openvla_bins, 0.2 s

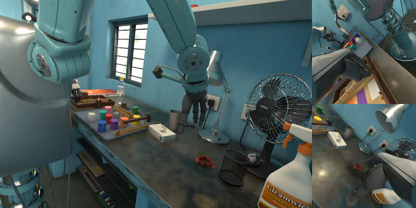R 104 64 485, -13 96 25, 60 -13 79, 96, tips 15 -12 123, 21 106 124, 4 106 125. L -548 -30 1098, 2 95 30, -72 -20 66, 0, tips 16 -40 124, 22 -53 125, 5 -54 125. Base. Camera 376, 13 -96 -25

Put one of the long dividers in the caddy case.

128 128 128 128 128 128 255 128 128 128 128 128 128 128 128 128 128 128 128 128 128 128 0 126 142 134 129 118 132 128 123 129 128 128 128
